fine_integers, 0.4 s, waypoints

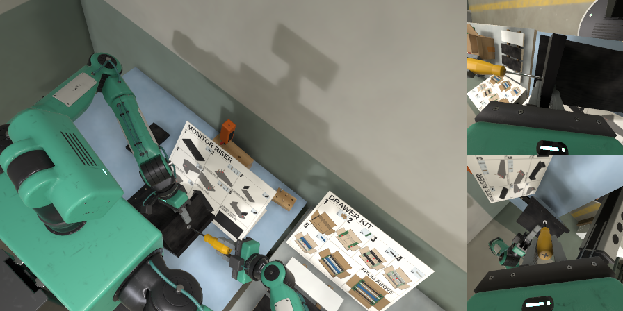R 301 -232 339, 1 82 -58, -62 -45 -64, 27. L 309 -79 273, -1 -56 -83, 0 83 -56, 16. Base. Camera 14 -324 1378, 45 22 -86, 63 -77 14
30076,-23221,33940,-20844,7359,3688,2695,30941,-7920,27311,-66,-29951,9227,1584,0,0,0

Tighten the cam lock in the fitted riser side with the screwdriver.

29851,-22630,33540,-19415,11089,5619,26,30894,-8384,28066,-130,-29847,9564,0,-11,-44,0
